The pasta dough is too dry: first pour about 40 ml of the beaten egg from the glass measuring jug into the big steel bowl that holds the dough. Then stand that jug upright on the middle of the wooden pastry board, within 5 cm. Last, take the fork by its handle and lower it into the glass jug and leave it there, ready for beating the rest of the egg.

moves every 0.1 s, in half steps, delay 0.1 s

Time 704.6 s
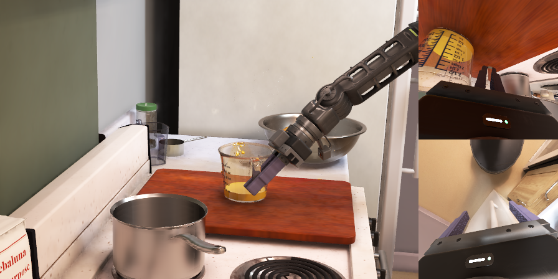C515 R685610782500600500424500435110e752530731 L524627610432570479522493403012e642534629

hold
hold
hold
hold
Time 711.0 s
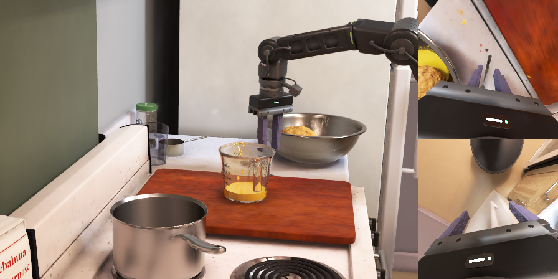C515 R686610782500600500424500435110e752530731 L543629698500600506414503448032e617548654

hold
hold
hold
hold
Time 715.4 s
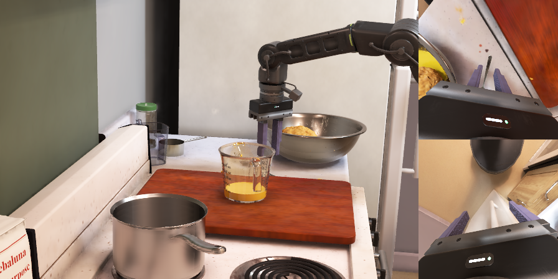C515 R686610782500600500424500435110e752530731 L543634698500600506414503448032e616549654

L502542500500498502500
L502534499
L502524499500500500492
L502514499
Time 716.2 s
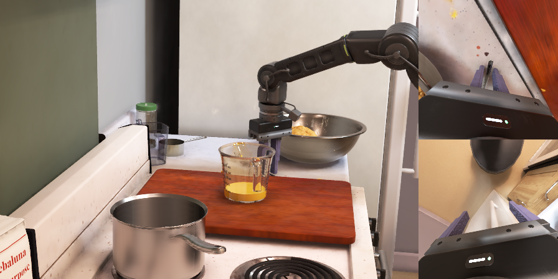C515 R686610782500600500424500435110e752530731 L544645698500600506415503448020e614551655

L500498498500500500492
hold
L502498500500500500496
hold
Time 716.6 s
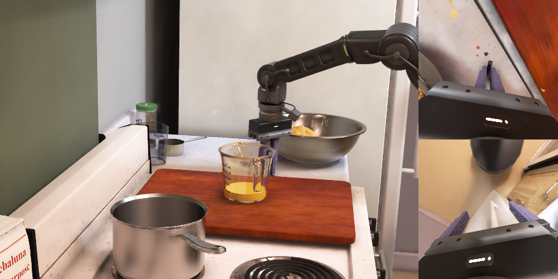C515 R686610782500600500424500435110e752530731 L544645698500600506415503448011e614551655

L502494499500500502496
L501482494500502502500
L498464489497506503500
L492444482495510505500
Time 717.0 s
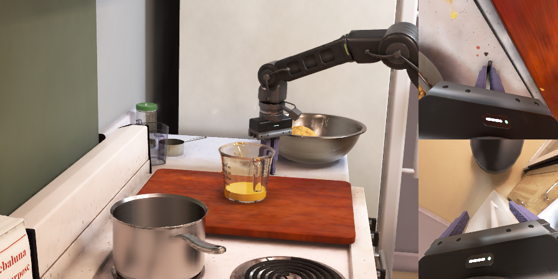C515 R685610782500600500424500435110e752530731 L543643698499600505414502449011e615550654

L489434469492512506500
L483432453488516507500
L476436437485520509500
L470438421483524510500
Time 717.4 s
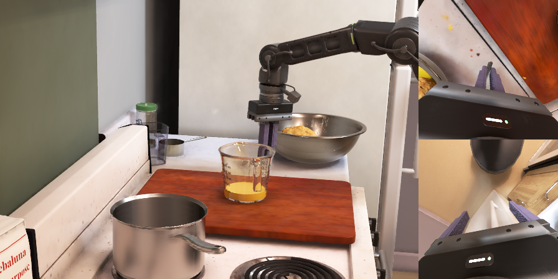C515 R686610782500600500424500435110e752530731 L540629689494600498409494459011e619547651

L468442414481524512500
L466440413479524511500
L466440413479524511500
L468440414479524509500
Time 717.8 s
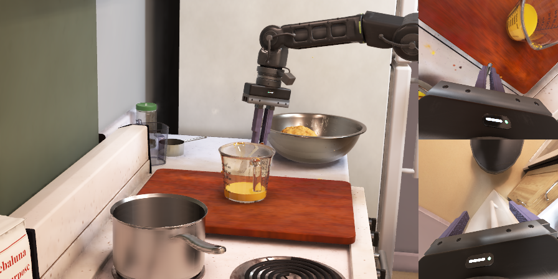C515 R686610782500600500424500435110e752530731 L532616671485598486404482478011e621544647

L467440418479526509500
L466440422477526509500
L467442424475524508500
L467440426475526508500
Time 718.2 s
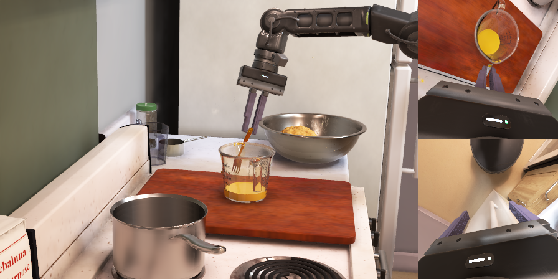C515 R686610782500600500424500435110e752530731 L524603653475593475403474501011e622543645

L468440430474526506500
L469442435474526504500
L470448437472526504500
L472450440472526504500
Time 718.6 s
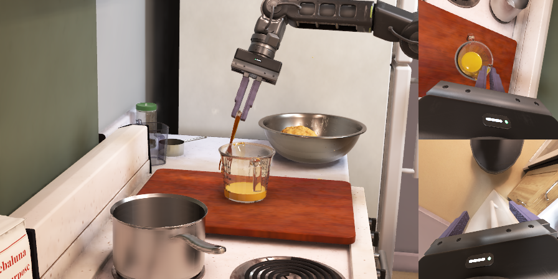C515 R685610782500600500424500435110e752530731 L517591638466587463407473525011e622544644

L473452442473524502500
L474456444471524501500
L474464448469524499500
L476468453471524499497
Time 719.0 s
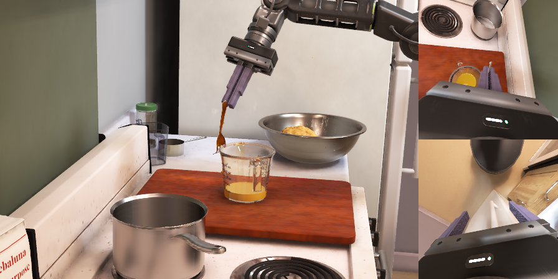C515 R685610782500600500424500435110e752530731 L510582626457577453414481547004e621544643

L486482472482514500500
L498492491494504501500
hold
hold
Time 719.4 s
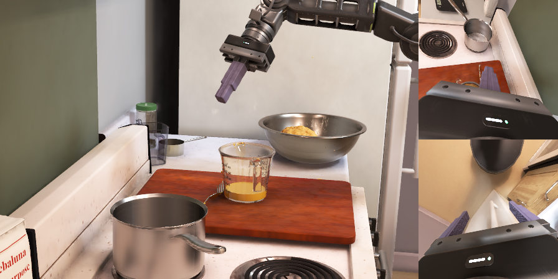C515 R685610782500600500424500435110e752530731 L507579621454572449418487556000e621544643

hold
hold
hold
hold
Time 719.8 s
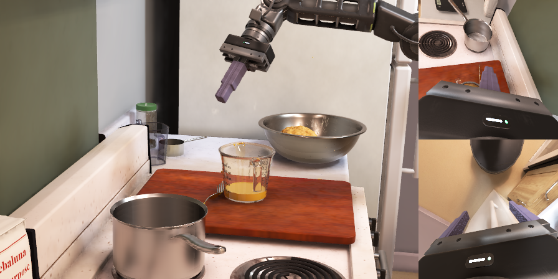C515 R685610782500600500424500435110e752530731 L507579621453572449418487556000e622544643

hold
hold
hold
hold
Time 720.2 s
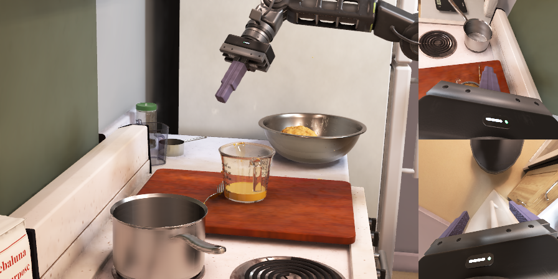C515 R685610782500600500424500435110e752530731 L507579621453572449418487556000e622544643

hold
hold
hold
hold
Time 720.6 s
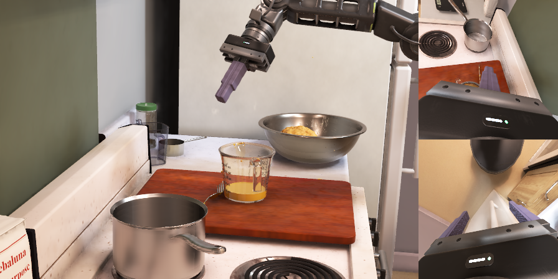C515 R685610782500600500424500435110e752530731 L507579621453572449418487556000e622544643

hold
hold
hold
hold
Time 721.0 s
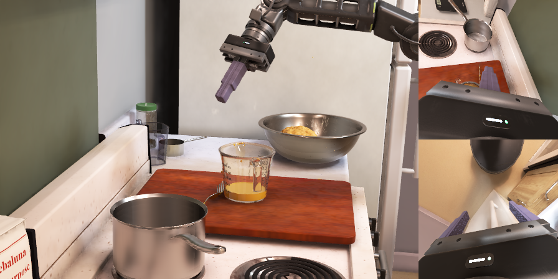C515 R685610782500600500424500435110e752530731 L507579621453572449418487556000e621544643

hold
hold
hold
hold
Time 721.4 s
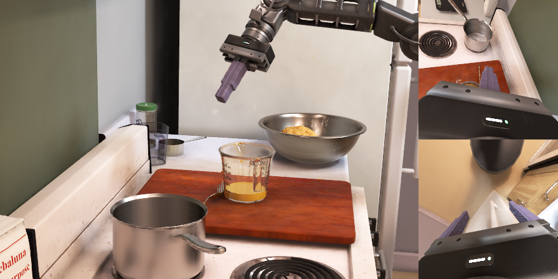C515 R685610782500600500424500435110e752530731 L507579621453572449418487556000e621544643

hold
hold
hold
hold
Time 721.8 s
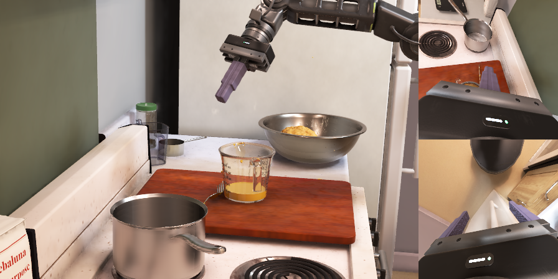C515 R685610782500600500424500435110e752530731 L507579621453572449418487556000e621544643

hold
hold
hold
hold
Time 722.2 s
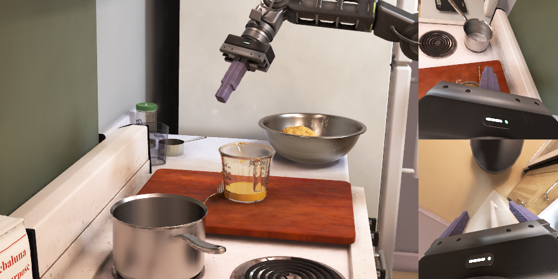C515 R685610782500600500424500435110e752530731 L507579621453572449418487556000e621544643

hold
hold
hold
hold
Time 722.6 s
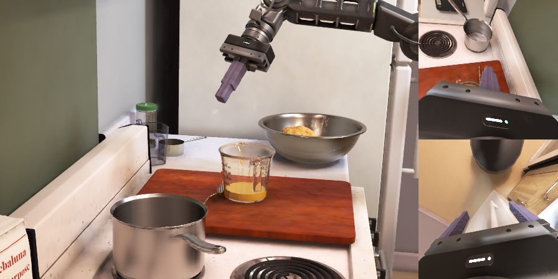C515 R685610782500600500424500435110e752530731 L507579621453572449418487556000e622544643

hold
hold
hold
hold
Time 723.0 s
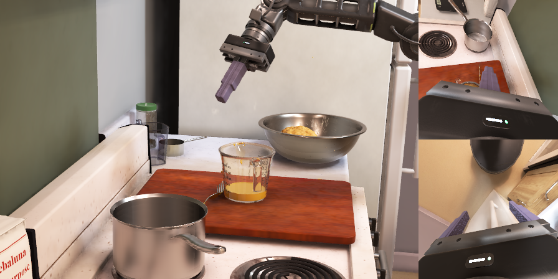C515 R685610782500600500424500435110e752530731 L507579621453572449418487556000e622544643

hold
hold
hold
hold
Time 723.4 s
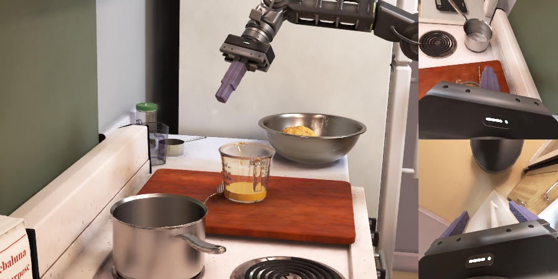C515 R685610782500600500424500435110e752530731 L507579621453572449418487556000e621544643

hold
hold
hold
hold
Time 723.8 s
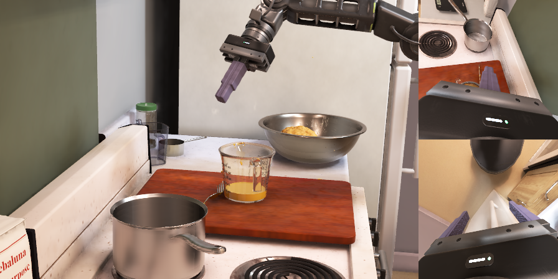C515 R685610782500600500424500435110e752530731 L507579621453572449418487556000e621544643

hold
hold
hold
hold
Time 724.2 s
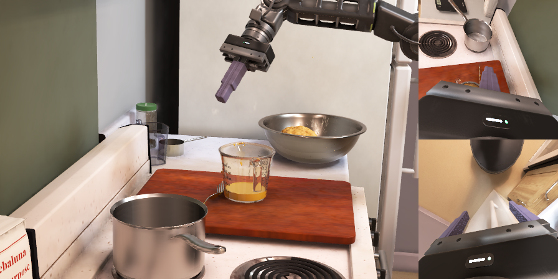C515 R685610782500600500424500435110e752530731 L507579621453572449418487556000e621544643

hold
hold
hold
hold
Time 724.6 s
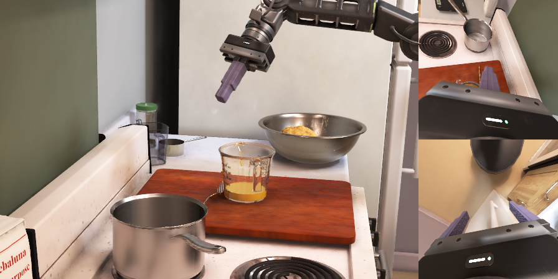C515 R685610782500600500424500435110e752530731 L507579621453572449418487556000e621544643

hold
hold
hold
hold
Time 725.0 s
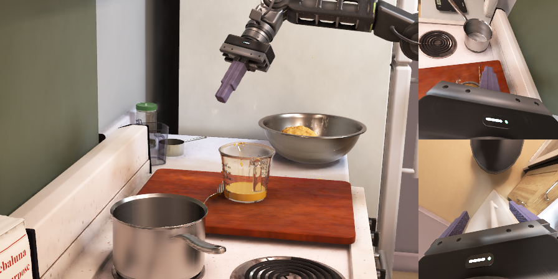C515 R685610782500600500424500435110e752530731 L507579621453572449418487556000e621544643

hold
hold
hold
hold
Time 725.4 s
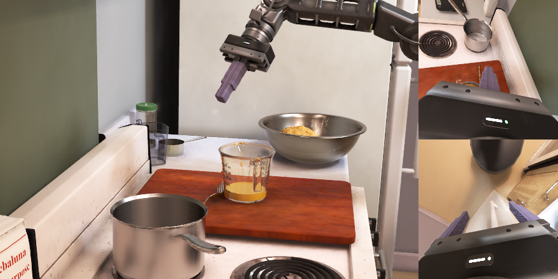C515 R685610782500600500424500435110e752530731 L507579621453572449418487556000e621544643

hold
hold
hold
hold
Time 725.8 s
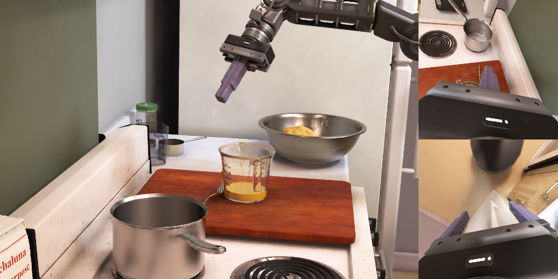C515 R685610782500600500424500435110e752530731 L507579621453572449418487556000e622544643

hold
hold
hold
hold
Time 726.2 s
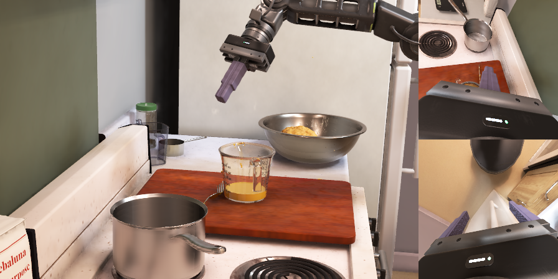C515 R685610782500600500424500435110e752530731 L507579621453572449418487556000e622544643

hold
hold
hold
hold
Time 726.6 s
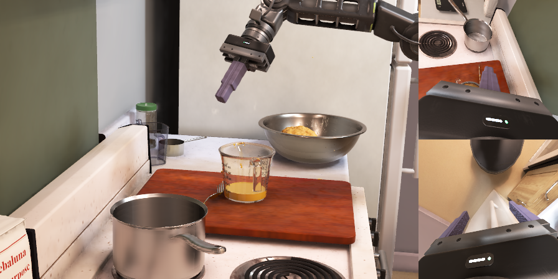C515 R685610782500600500424500435110e752530731 L507579621453572449418487556000e621544643

hold
hold
hold
hold
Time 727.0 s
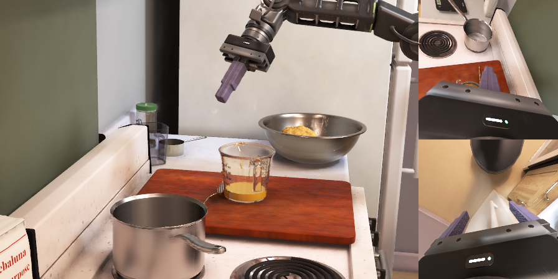C515 R685610782500600500424500435110e752530731 L507579621453572449418487556000e621544643

hold
hold
hold
hold
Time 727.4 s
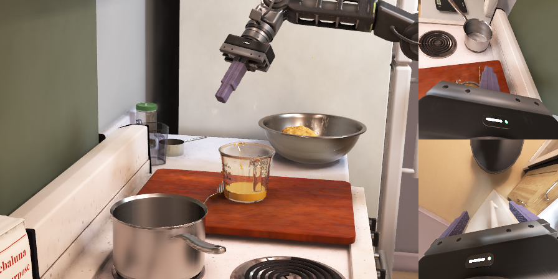C515 R685610782500600500424500435110e752530731 L507579621453572449418487556000e622544643

hold
hold
hold
hold
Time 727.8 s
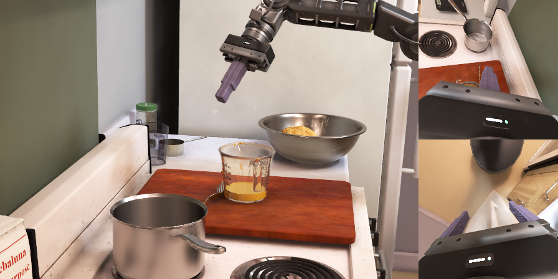C515 R685610782500600500424500435110e752530731 L507579621453572449418487556000e621544643

hold
hold
hold
hold
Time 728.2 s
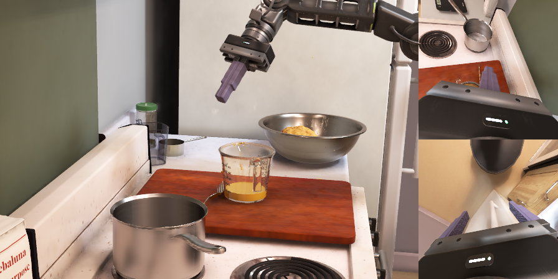C515 R685610782500600500424500435110e752530731 L507579621453572449418487556000e621544643

hold
hold
hold
hold
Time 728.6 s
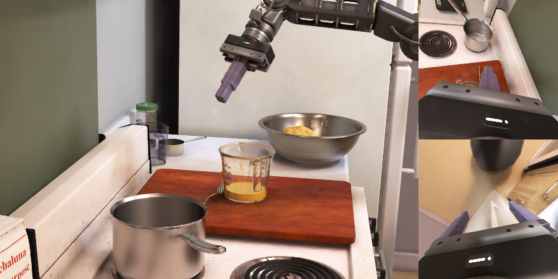C515 R685610782500600500424500435110e752530731 L507579621453572449418487556000e621544643

hold
hold
hold
hold
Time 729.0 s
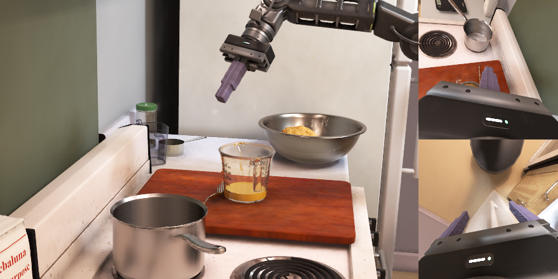C515 R685610782500600500424500435110e752530731 L507579621453572449418487556000e621544643

hold
hold
hold
hold
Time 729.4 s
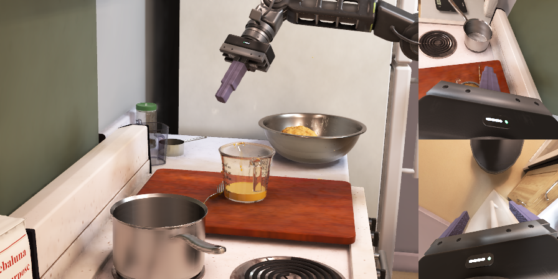C515 R685610782500600500424500435110e752530731 L507579621453572449418487556000e621544643

hold
hold
hold
hold
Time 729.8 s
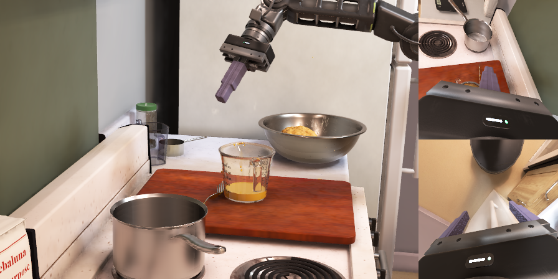C515 R685610782500600500424500435110e752530731 L507579621453572449418487556000e621544643

hold
hold
hold
hold
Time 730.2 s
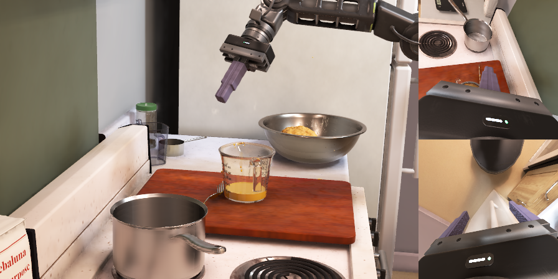C515 R685610782500600500424500435110e752530731 L507579621453572449418487556000e621544643

hold
hold
hold
hold
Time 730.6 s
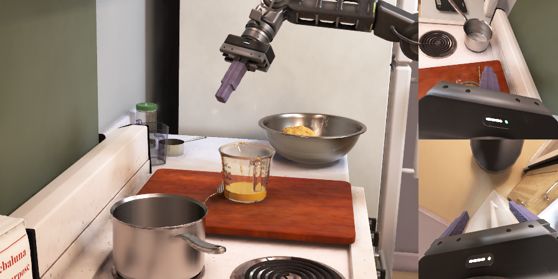C515 R685610782500600500424500435110e752530731 L507579621453572449418487556000e622544643

hold
hold
hold
hold
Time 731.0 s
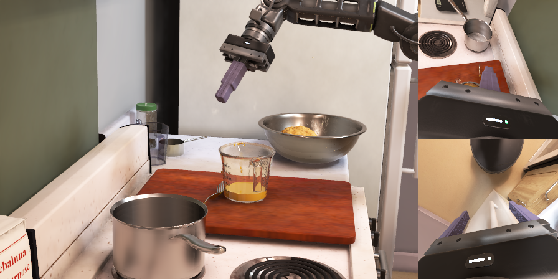C515 R685610782500600500424500435110e752530731 L507579621453572449418487556000e621544643

hold
hold
hold
hold
